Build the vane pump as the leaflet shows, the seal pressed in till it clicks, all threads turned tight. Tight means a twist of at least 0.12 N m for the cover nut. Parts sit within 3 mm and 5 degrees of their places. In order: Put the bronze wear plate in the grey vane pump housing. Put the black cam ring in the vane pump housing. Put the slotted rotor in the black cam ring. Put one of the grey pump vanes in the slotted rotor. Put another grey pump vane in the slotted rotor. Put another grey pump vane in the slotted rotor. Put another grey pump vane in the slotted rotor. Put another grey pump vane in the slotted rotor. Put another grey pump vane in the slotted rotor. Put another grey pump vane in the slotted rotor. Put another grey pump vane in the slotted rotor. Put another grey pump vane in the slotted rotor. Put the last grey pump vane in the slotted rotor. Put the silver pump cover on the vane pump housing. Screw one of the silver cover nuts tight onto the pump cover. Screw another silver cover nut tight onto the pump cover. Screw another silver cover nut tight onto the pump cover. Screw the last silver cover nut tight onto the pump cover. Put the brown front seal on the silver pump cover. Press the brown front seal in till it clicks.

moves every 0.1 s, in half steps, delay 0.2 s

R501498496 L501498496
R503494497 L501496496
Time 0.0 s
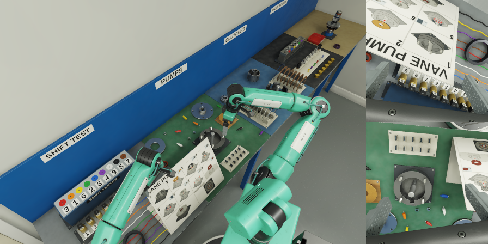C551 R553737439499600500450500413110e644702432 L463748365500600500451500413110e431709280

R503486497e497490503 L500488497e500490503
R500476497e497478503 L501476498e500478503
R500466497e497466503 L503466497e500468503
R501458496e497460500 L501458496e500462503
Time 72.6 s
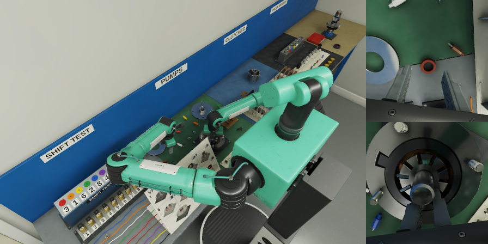C551 R538807463500600500599500485016e623741499 L473787436500600500541500409046e440697358

R503462497500498500500
R506442490500492500500e494474515
R515440478502482501500
R527458459500464500500
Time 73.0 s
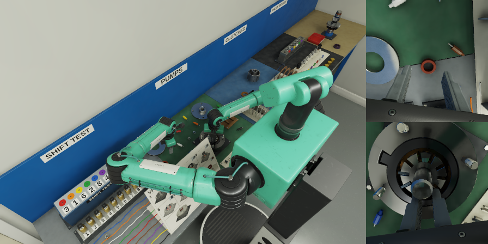C551 R538802463500600500599500486016e623740500 L473787436500600500541500409046e440697358

R541484437501446498500
R549508423501434498500
R553524416500430500500
R552536420500432500500e494512493
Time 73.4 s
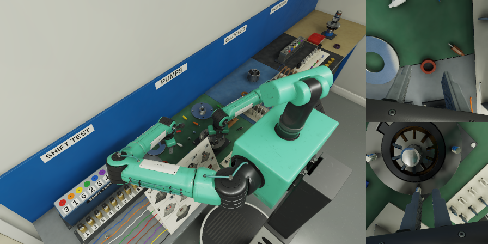C551 R544796453500600501599500515016e623736502 L473787436500600500541500409046e440697358

R550544423500434500500e489514491
R541548437500444500500
R530550454498460499500
R518548473498478499500
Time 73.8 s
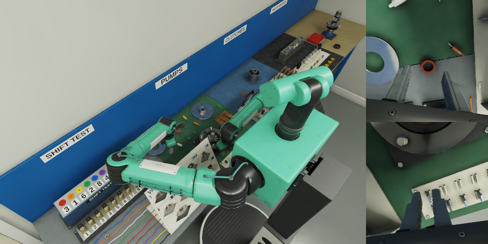C551 R555804437500600501580500560016e622739500 L473787436500600500541500409046e440697358

R509542489
R504530495500498500500
R501516498
hold
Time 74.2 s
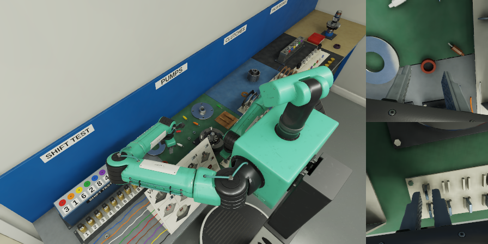C551 R558814432500600501570500571016e622743498 L473787436500600500541500409046e440697358

hold
hold
R499498502
R497500503
hold
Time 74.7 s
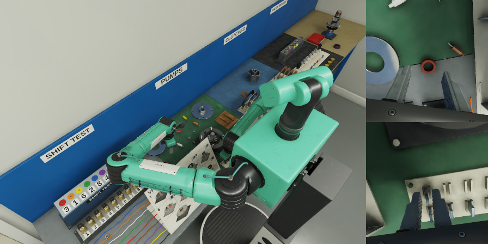C551 R558815432500600500570500571016e622744497 L473787436500600500541500409046e440697358

R500498500
hold
hold
R504500495
R507500494
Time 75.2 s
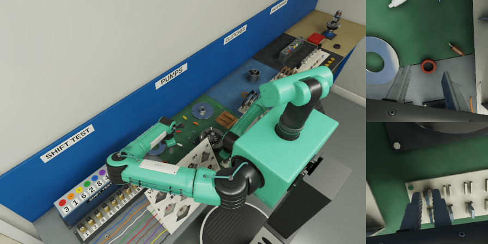C551 R557815433500600500570500571016e622744497 L473787436500600500541500409046e440697358

hold
hold
R501498498
hold
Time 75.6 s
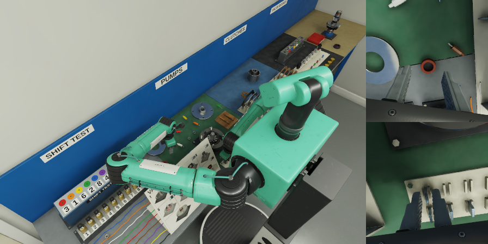C551 R558815432500600500570500571016e622744497 L473787436500600500541500409046e440697358

R501498498500500500484
hold
hold
hold
R501496498
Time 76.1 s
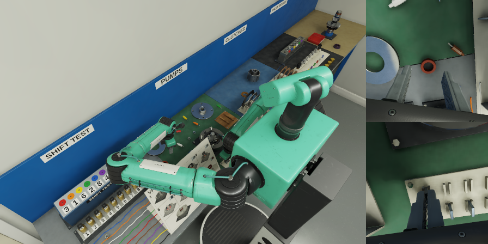C551 R558815432500600500570500571003e622744497 L473787436500600500541500409046e440697358

R503478499
R502458501
R497442507500502500500e493474519
R492436520500506500500e491466522
R478444543500514500500
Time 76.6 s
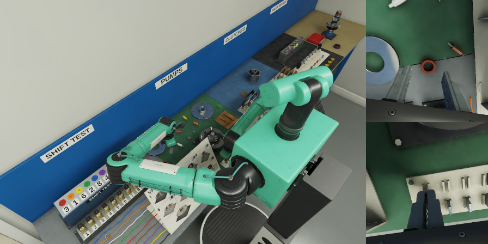C551 R558811432500600500570500571003e622743498 L473787436500600500541500409046e440697358

R467458566500520500500
R461476581500524500500
R459488585500526500500
R459498580502526501500
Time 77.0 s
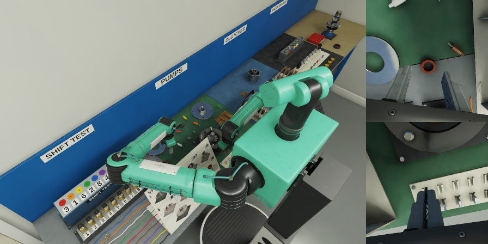C551 R553800441500600500576500565003e622736503 L473787436500600500541500409046e440697358

R464504574502522501500e499482508
R474512554502516501500
R482516534500510500500
R492514514
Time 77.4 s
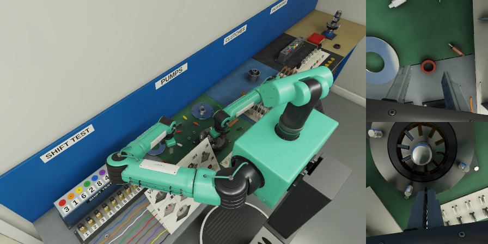C551 R545799458500600500587500550003e624731505 L473787436500600500541500409046e440697358

R499508504502502501500
hold
hold
R501498498
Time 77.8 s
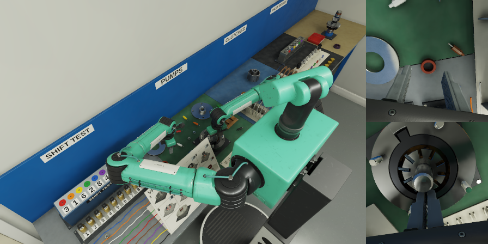C551 R542802463500600501589500546003e624731505 L473787436500600500541500409046e440697358

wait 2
R503500499500498500500
R502502501500496500500
R502506501
R501512498
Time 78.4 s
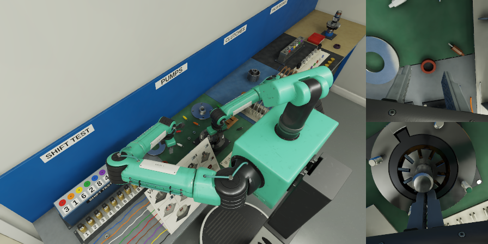C551 R543802463500600501589500546003e624731505 L473787436500600500541500409046e440697358

R501518498
R500520500
R499514502
R499506502
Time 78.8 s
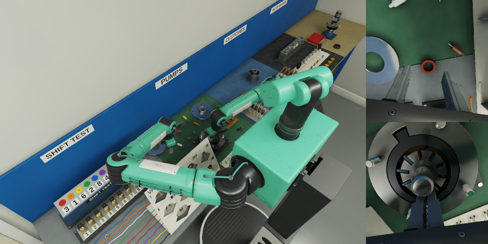C551 R543805463500600501588499547003e624732504 L473787436500600500541500409046e440697358

hold
hold
R500498500500500500513
hold
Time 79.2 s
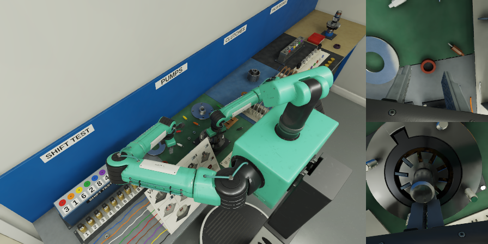C551 R542807464500600501588499547003e624733504 L473787436500600500541500409046e440697358

hold
hold
R503496497
R508486497
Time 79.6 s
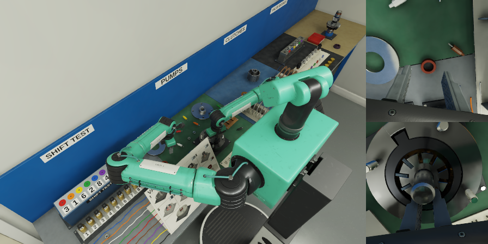C551 R542807464500600500588499547016e624733504 L473787436500600500541500409046e440697358

R517476494500496500500
R544476483500492500500
R571484473500486500500
R593494468500484500500
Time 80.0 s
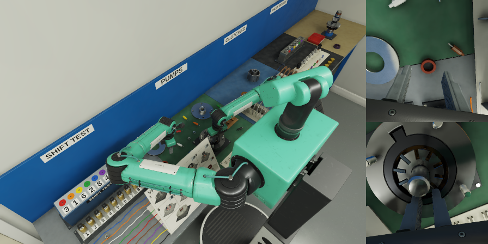C551 R545804463500600501587500549016e625732505 L473787436500600500541500409046e440697358

R600500467500482500500e571484501
R600506465500480500500e572482499
R599508464500480500500e571484494
R596514465500482500500e570486492
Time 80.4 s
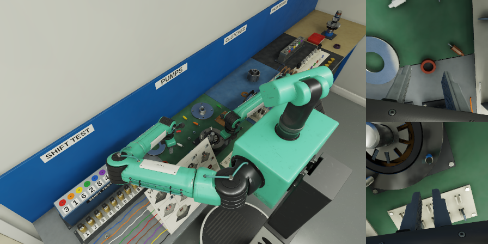C551 R563803457500600501581500559016e638729505 L474787436500600500541500409046e440697358

R591520468500484500500
R571530475500486500500
R546538482498490499500
R522540489
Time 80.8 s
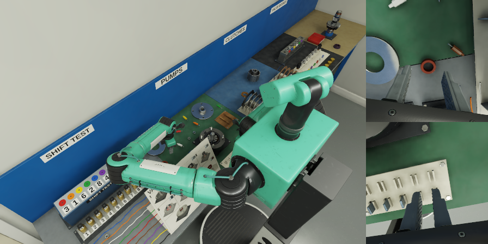C551 R583807450499600501573500569016e653726503 L473787436500600500541500409046e440697358

R506532496
R501520498
R501508498
R501502498
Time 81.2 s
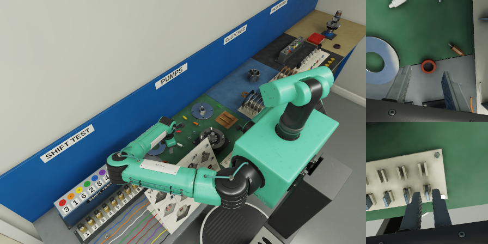C551 R587814449500600500570500571016e657728501 L473787437500600500541500409046e440697358

hold
hold
hold
hold
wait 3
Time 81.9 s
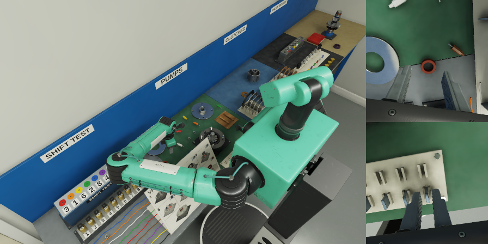C551 R587815449500600500570500571016e657729501 L473787436500600500541500409046e440697358

R499500497500500500484
hold
hold
hold
R501486496
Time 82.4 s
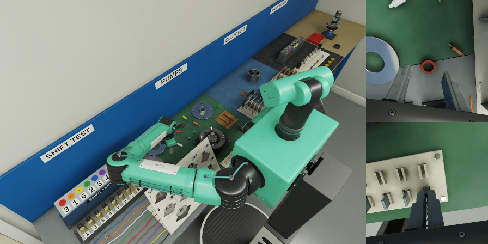C551 R587815449500600500570500571003e657729501 L474787436500600500541500409046e440697358

R501466496
R488452504502498501500
R464452514502492501500e468480520
R436456526500486500500
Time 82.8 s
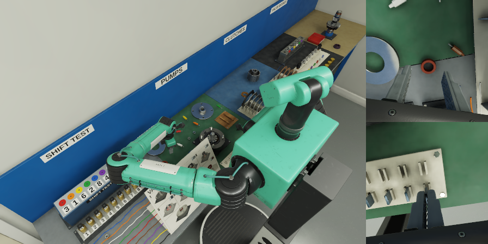C551 R587811449500600500570500571003e657728501 L473787436500600500541500409046e440697358

R414462536501480498500
R402466540501478498500
R397468540500478500500
R400474539500478500500
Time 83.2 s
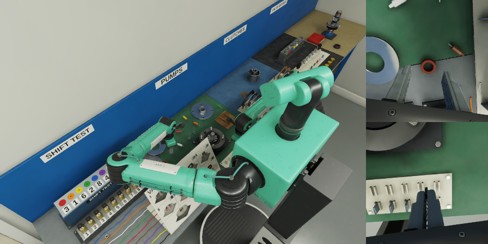C551 R572802455500600501562499578003e648725505 L473787436500600500541500409046e440697358

R404484539501478503500e421486513
R419500534501482503500e432492507
R443516524500488500500
R470522511500494500500
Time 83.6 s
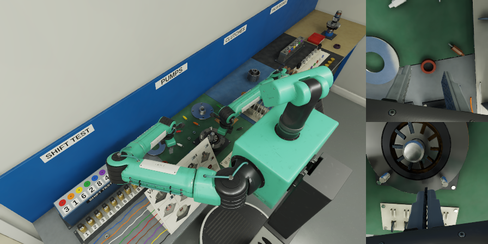C551 R551798464500600501549499587003e632723509 L473787436500600500541500409046e440697358

R490514503
R500504500
hold
hold
